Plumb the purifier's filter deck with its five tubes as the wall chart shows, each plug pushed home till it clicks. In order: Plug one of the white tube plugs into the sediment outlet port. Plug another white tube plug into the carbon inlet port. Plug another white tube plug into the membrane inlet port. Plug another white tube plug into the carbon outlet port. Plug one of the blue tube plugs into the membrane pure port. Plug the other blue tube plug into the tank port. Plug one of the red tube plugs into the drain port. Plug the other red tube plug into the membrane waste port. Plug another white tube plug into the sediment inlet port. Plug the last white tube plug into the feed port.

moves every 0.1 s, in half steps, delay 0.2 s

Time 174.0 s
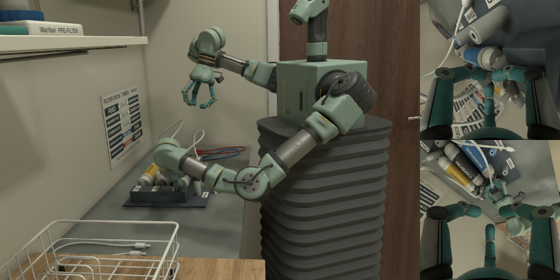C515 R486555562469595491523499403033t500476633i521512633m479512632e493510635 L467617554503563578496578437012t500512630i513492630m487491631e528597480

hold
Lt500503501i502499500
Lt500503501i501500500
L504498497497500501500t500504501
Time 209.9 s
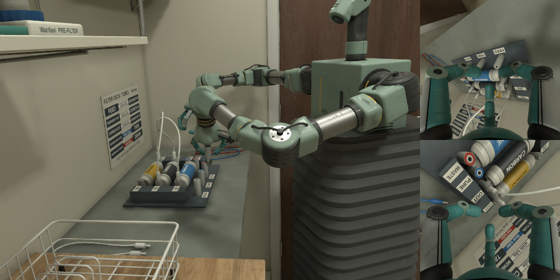C515 R469593628456583465415449485033t500475633i521512632m479512632e561543676 L497595537502590543495543410032t500524633i521487632m479487633e545565466

R504484518476544481500e501492503
R506484519478542482500e502492501
R506486519478542482500e502492501
R505488521478542482500
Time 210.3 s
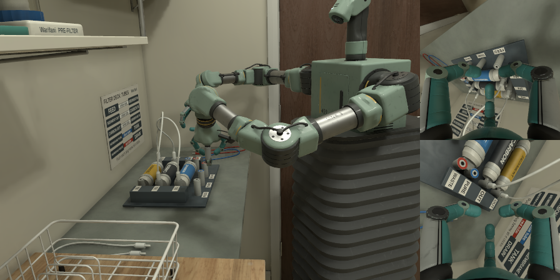C515 R470591631456583465410458512033t500475633i521512632m479512632e562542677 L497594537502590543495543410032t500524633i521487632m479487633e545565466

R505488521476542481500
R505490521476542481500
R507490522476542481500
R506492523478544482500
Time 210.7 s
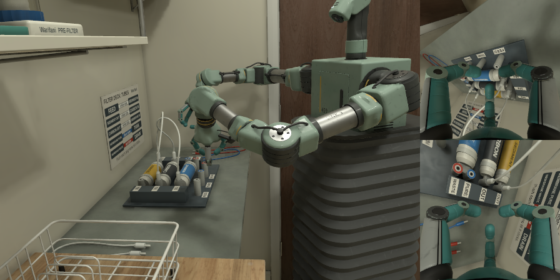C515 R470589634457583464412470537033t500475633i521512632m479512632e563541677 L497595537502590543495543410032t500524633i521487632m479487633e545565466

R506494523478544482500
R506496523478542482500
R506500523477542479500
R506502523477542479500
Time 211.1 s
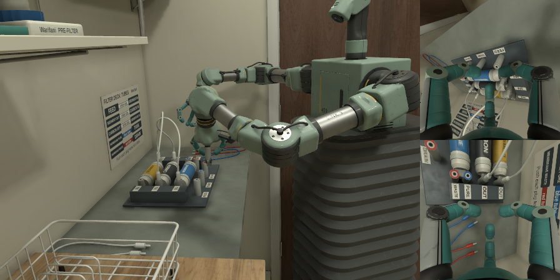C515 R471588638457583464421484559033t500475633i521512632m479512632e565541678 L497595537502590543495543410032t500524633i521487632m479487633e545565466

R506502523477542479500
R508504524476542481500
R508506524476542481500
R507508526478542482500
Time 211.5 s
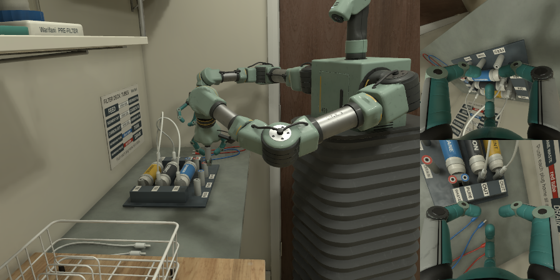C515 R471589643458583463438503578033t500475633i521512632m479512632e566541679 L497595537502590543495543410032t500524633i521487632m479487633e545565466

R507510526479542480500
R505512525479542480500
R506516523477542479500
R506518523477544479500
